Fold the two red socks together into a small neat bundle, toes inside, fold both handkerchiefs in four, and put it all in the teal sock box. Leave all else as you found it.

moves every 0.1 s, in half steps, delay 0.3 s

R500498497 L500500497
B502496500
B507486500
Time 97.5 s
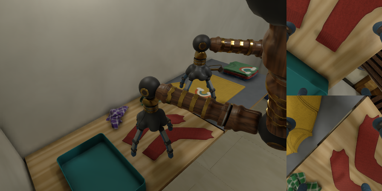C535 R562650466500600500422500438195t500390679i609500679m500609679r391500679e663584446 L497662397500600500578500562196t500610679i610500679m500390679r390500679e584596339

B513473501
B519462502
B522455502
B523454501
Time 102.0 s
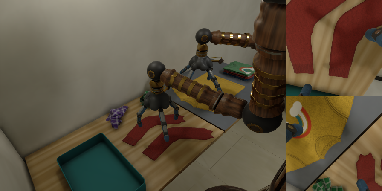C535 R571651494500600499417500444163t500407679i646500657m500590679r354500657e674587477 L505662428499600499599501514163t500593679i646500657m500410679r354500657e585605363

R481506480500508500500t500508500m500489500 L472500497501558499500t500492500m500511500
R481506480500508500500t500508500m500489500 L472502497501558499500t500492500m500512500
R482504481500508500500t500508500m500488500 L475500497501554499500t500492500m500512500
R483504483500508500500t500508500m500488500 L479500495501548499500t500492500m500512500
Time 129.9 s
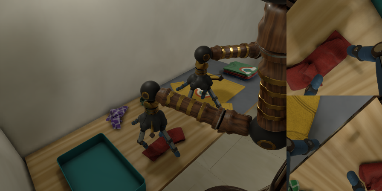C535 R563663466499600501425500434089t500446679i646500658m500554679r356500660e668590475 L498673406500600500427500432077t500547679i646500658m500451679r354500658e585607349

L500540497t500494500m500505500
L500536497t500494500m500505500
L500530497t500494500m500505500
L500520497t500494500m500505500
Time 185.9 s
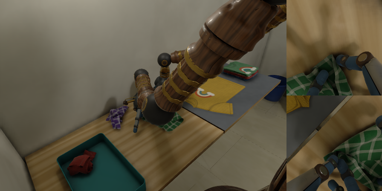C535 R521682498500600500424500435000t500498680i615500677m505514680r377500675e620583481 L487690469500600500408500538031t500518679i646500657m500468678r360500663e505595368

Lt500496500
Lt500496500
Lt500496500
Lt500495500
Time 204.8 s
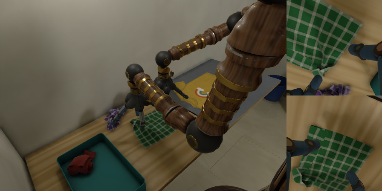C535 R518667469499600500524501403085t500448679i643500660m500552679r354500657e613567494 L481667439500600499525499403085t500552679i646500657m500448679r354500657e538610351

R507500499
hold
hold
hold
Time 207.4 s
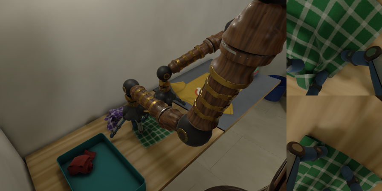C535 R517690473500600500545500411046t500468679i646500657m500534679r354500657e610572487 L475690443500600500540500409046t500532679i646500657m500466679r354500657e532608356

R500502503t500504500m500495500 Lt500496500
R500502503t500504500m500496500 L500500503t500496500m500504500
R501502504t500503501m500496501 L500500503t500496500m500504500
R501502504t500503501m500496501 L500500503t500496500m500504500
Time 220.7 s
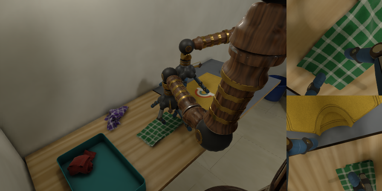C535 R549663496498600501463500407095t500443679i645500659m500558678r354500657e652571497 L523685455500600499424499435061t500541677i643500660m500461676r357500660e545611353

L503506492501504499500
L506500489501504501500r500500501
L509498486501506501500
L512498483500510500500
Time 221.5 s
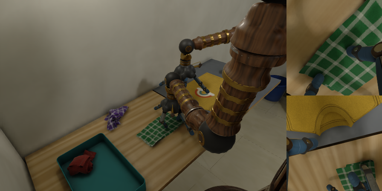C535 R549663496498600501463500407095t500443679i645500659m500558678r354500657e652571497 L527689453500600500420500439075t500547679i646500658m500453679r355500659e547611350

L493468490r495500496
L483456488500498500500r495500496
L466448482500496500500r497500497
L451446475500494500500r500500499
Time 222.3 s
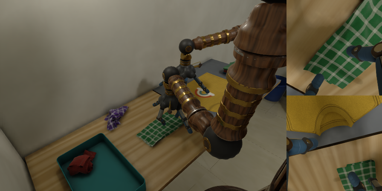C535 R549663496498600501463500407095t500443679i645500659m500558678r354500657e652571497 L522677447500600501419500441075t500547679i646500658m500453679r356500659e550612346

L487490493
hold
L500498497
hold
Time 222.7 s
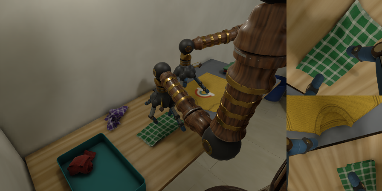C535 R549663496498600501463500407095t500443679i645500659m500558678r354500657e652571497 L512670442500600500421500438075t500547679i646500658m500453679r356500660e549612345

Rt500502500m500498500
R497500494501498499500t500508500m500492500 L499500496
R495504489501494499500t500511500m500489500 L497498494
R491508479500488500500t500511500m500489500 L492498491
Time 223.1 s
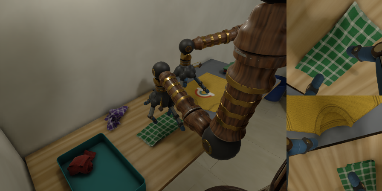C535 R549663496498600501463500407095t500443679i645500659m500558678r354500657e652571497 L511669442500600500422500438075t500547679i646500658m500453679r356500660e549612345

R488510470499482499500t500511500m500489500 L488498487
R487512466499480499500t500511500m500489500 L486498486
R485514464500478500500t500511500m500489500 L486496486
R485514464500478500500t500511500m500489500 L486496486
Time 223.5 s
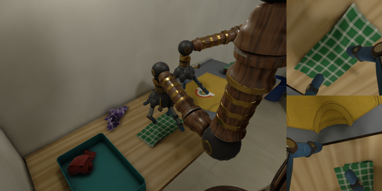C535 R547665493499600501470500405072t500455679i645500659m500546678r354500657e650571497 L510669441500600500422500438075t500547679i646500658m500453679r356500660e549612345

R485512464500478500500t500511500m500488500 L486496486
R484512466500478500500t500507500m500488500 L486498486
R482514464500480500500t500505500m500495500 L488498484
R485514464500480500500t500501500m500498500 L488498484
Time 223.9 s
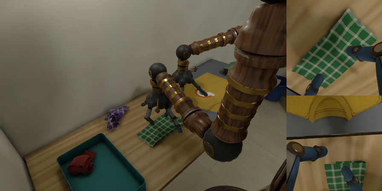C535 R544668486499600500486500401045t500469679i645500659m500533679r354500657e645572497 L507669438500600500422500438075t500547679i646500658m500453679r356500660e549612344

R485514464500478500500t500507497i500500499m500491496r502500502 L486496486
R485514467500480500500t500502500i501500499m500498500r501500500 L486496488
R486516471500482500500t500505498i501500499m500492497r501500501 L489498488
R489518477500486500500t500498502i504500496m500502502r499500499 L492498491
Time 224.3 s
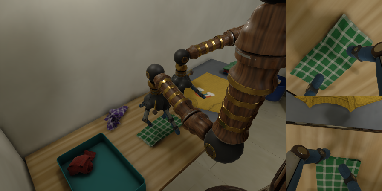C535 R541671478500600500502500400031t500475679i645500659m500526679r354500657e640572496 L504668436500600500422500438075t500547679i646500658m500453679r356500660e550612343

R492520480500490500500t500498501i505500496r496500496
R492522483500492500500r497500497 L497498497
R492522483500492500500i503500497e477502494
R493522484500492500500r496500497 L499498496
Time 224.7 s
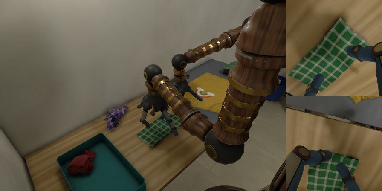C535 R537675473500600500514500401023t500479678i642500661m500521678r356500660e635572495 L502668434500600500422500438075t500547679i646500658m500453679r356500660e550612342

R493524487501492501500 L499498496
R492524486501492501500r498500498
R493522487500492500500 L500500497
R495522489500494500500 L500500497
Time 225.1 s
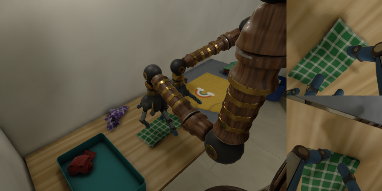C535 R536681470501600500521500402026t500477679i646500658m500523679r355500658e630573493 L501668433500600500422500438075t500547679i646500658m500453679r356500660e550612342

R497522491
R499520493500498500500 L500498497
R500518497
R501512499
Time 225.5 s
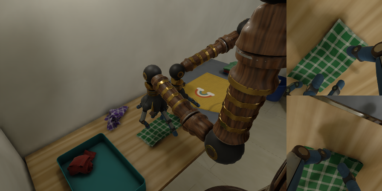C535 R534686468501600500526500403026t500477679i646500657m500523679r354500657e627575491 L501668433500600500422500438075t500547679i646500658m500453679r356500660e550612342

R501506499
hold
hold
R503502494t500497500m499505500
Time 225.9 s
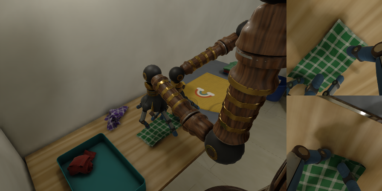C535 R534690467501600500526500404026t500477679i646500657m500522678r354500657e626577489 L501668433500600500422500438075t500547679i646500658m500453679r356500660e550612342

R505502487t500490500m499512500
R505502485t500483500m499520501
R505502485t500483500m500519501
R505500487t500487501m500516501
Rt500492501m500512501
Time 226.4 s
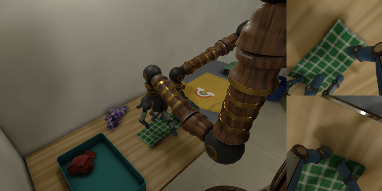C535 R534690466501600500526500403032t500474678i646500657m500525678r354500657e626577489 L501668433500600500422500438075t500547679i646500658m500453679r356500660e550612342

Rt500506498i498500502m500492497r502500502
R503502497t500520493i493500506m500471490r507500506
Rt500530486i492500506m500457479r507500506
Rt500525487i492500506m500465480r508500506
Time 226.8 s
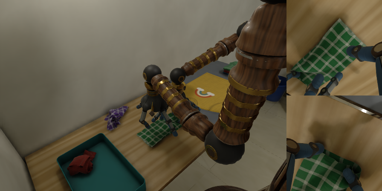C535 R535690464501600500526500404065t500458678i646500657m500543678r354500657e626577489 L501668433500600500422500438075t500547679i646500658m500453679r356500660e550612342

Rt500486508i506500495m500520510r495500496
hold
hold
hold
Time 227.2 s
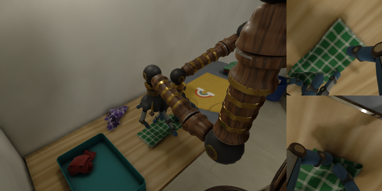C535 R535690464501600500526500404000t500486666i638500664m500505660r361500663e627578489 L501668433500600500422500438075t500547679i646500658m500453679r356500660e550612342

Rt500495501m501505502
Rt500494500m501505502
Rt500495499m501505502
hold
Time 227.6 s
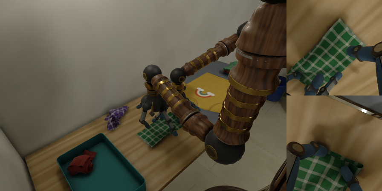C535 R535690464500600500526500404047t500467678i646500658m500533677r355500658e627577489 L501668433500600500422500438075t500547679i646500658m500453679r356500660e550612342

R501500499t500499500m501506502
Rt500501501
R501498499t500494501m500513502 Lt500504500m500495500
R503490497t500489502m500520502 Lt500510500m500489500
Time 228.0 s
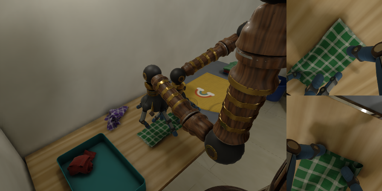C535 R535690464501600500526500403054t500462677i646500658m500535678r355500658e627577489 L501668433500600500422500438075t500547679i646500658m500453679r356500660e550612342

R501478499t500484501m500526501
R501460499m500514499 L500498500m500494500
R504444504500502500500t500494500m500502499 L501498501
R509440521500508500500m500495499 L506498503
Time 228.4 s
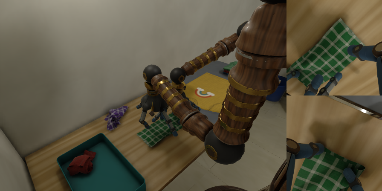C535 R535689464501600500526500403070t500456678i646500658m500546680r355500658e627577489 L501668433500600500422500438084t500552679i646500658m500449679r356500660e550612342

R518442541500516500500 L510500507
R528446564500526500500 L515500513
R535450580500534500500e552478525 L519498517
R538458586500540500500e550482521 L522500520
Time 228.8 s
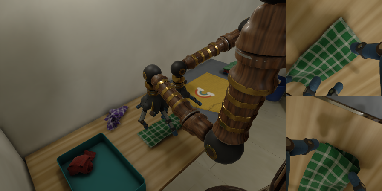C535 R536678466500600500524500403093t500445679i646500658m500557679r355500658e630574493 L501668434500600500422500438095t500557679i646500658m500443679r356500660e550612342

R532464583500544500500 L524502522
R525472575500548500500 L524504522
R521480563500546500500 L522504520
R513488543501536501500 L518502516
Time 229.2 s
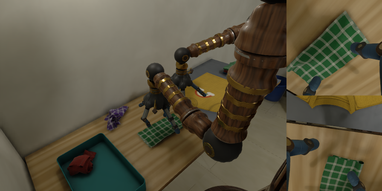C535 R542668482500600501499501400090t500445679i646500658m500555679r355500658e642570498 L505668438500600500422500438095t500557679i646500658m500443679r356500660e549612344

R507494524503522500500 L513500507
R503496509501510499500 L506500500
hold
hold
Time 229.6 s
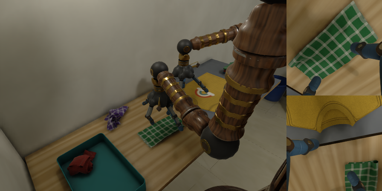C535 R547663496499600500467500406090t500445679i646500658m500555679r355500658e650570498 L510669443500600500422500438095t500557679i646500658m500443679r356500660e548612346

hold
L501512499500502500500t500497500m500504500r498500498
L503526500500504500500t500496500m500505500
L504544502501506501500t500496500
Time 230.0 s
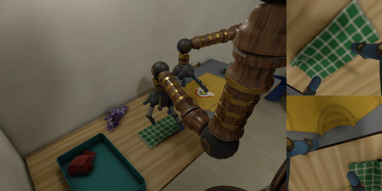C535 R547663498499600501463500407090t500445679i646500658m500555679r355500658e650571498 L510669443500600500422500438095t500557679i646500658m500443679r356500660e548612346

L504558502501508501500t500496500m500505500r497500497
L504564502501506499500t500496500m500504500
L503560500501504499500t500496500m500504500
L501548499t500496500m500504500
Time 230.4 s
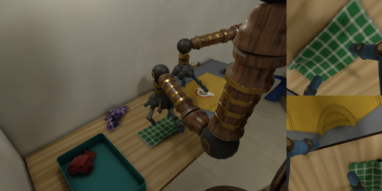C535 R547663498499600501463500407090t500445679i646500658m500555679r355500658e650570498 L511675443500600500420500440087t500554679i646500658m500447679r358500661e548612346

L500532497t500496500m500504500
L500514497501500501500t500496500m500504500
L500504497t500496500m500504500
Lt500502500m500504500
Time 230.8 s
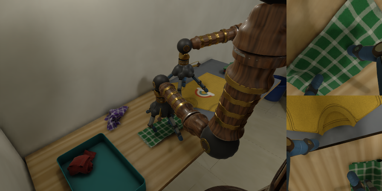C535 R547663498499600501463500407090t500445679i646500658m500555679r355500658e650570498 L512688444501600500418500443077t500549679i646500658m500452679r358500661e548612346

Lm500504500
Lm500504501
hold
Lm500504501
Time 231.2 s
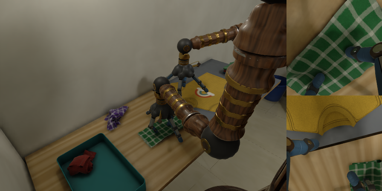C535 R547663498499600501463500407090t500445679i646500658m500555679r355500658e650570498 L512690444500600500418500443069t500545678i646500658m500457678r358500661e548612346

Lm500504501
Lm500505500
Lm500505500
Lm500505500
hold
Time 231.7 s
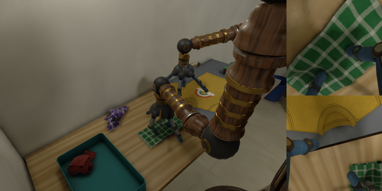C535 R547663498499600501463500407090t500445679i646500658m500555679r355500658e650571498 L512690444500600501418501443066t500547678i646500658m500462679r358500661e548612346

Lm500504501
Lm500504501
Lm500504501
Lm500504501
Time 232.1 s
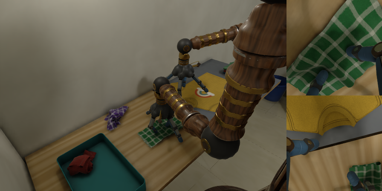C535 R547663498499600501463500407090t500445679i646500658m500555679r355500658e650571498 L512690444500600500418500443060t500547678i646500658m500468678r358500661e548612346

Lm500504501
Lm500504500
Lm500505500
hold
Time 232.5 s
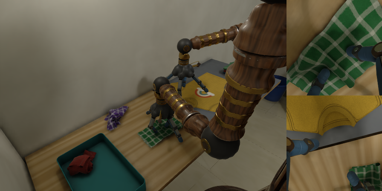C535 R547663498499600501463500407090t500445679i646500658m500555679r355500658e650570498 L512690444500600500418500443054t500547678i646500658m500474679r358500661e548612346

Lm500504501
L500500497m500504501
Lm500504501
Lm500504500
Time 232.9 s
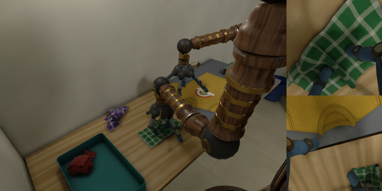C535 R547663498499600501463500407090t500445679i646500658m500555679r355500658e650571498 L512690444500600500418500443048t500547678i646500658m500479678r358500661e548612346

Lm500505500
Lm500504500
Lm500504501
Lm500504501
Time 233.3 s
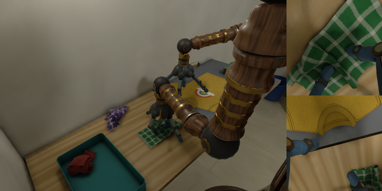C535 R547663498499600501463500407090t500445679i646500658m500555679r355500658e650571498 L512690444500600500418500443043t500548678i646500658m500485678r358500661e548612346

Lm500504501
Lm500505502
Lm500506502
Lt500499500m500505500
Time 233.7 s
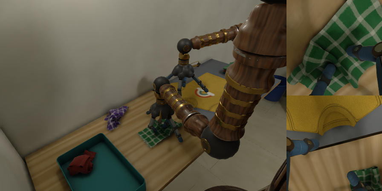C535 R547663498499600501463500407090t500445679i646500658m500555679r355500658e650570498 L512690444500600500418500443037t500548678i646500658m500491679r358500661e548612346

Lt500489497i497500503m500514489r498500498
Lt500477491i492500506m500528475r501500501
Lt500469486m500538465r504500504
Li492500506m500528479r507500505
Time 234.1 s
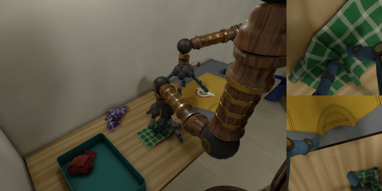C535 R547663498499600501463500407090t500445679i646500658m500555679r355500658e650570498 L512690444500600500418500443028t500547678i646500658m500499679r358500661e548612346

L500496497t500482491i492500506m500522485r507500506
Lt500480489i492500505m500521482r508500506
L500498497t500476487i492500505m500521480r508500505
Lt500471486i492500505r503500502
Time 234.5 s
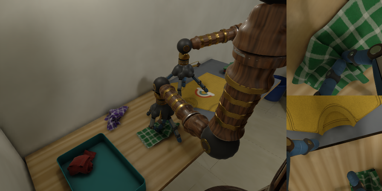C535 R547663498499600501463500407090t500445679i646500658m500555679r355500658e650571498 L512690444500600500418500443000t500535675i637500665m500520666r365500666e548612346

Li492500505m500518482r501500500
Li491500505m500519481r503500501
Lt500470484i492500504m500520480r504500502
Li494500503r506500503
